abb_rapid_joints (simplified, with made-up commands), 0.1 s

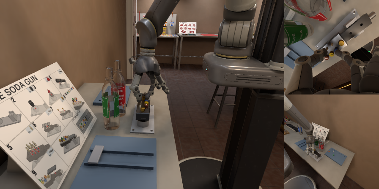R joints -71 34 -58 136 49 42 83, 416 130 127, 4 5 -100, -62 -78 -7, 23, tips 0 -25 176, 30 125 157, 0 21 176, -30 120 161. Torso joints 761. Base. Camera 298 879 451, 15 -91 -39, -98 -17 2
MoveAbsJ [-70.9,34.2,-58.0,136.4,49.3,41.8,82.6], v10, fine, tool0;
g_MoveTo 23.0;
Set_thumb [0.0,-25.2,175.8];
Set_index [30.3,124.7,156.8];
Set_middle [0.0,21.1,176.5];
Set_ring [-30.3,119.6,161.5];
Set_torso [761.3];
Set_base [0.0,0.0,0.0];

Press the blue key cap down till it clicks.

MoveAbsJ [-70.5,34.4,-57.5,136.4,50.0,41.5,82.1], v20, fine, tool0;
g_MoveTo 33.1;
Set_thumb [0.0,-29.2,175.8];
Set_index [30.3,124.8,156.7];
Set_middle [0.0,30.1,179.5];
Set_ring [-30.3,122.6,158.5];
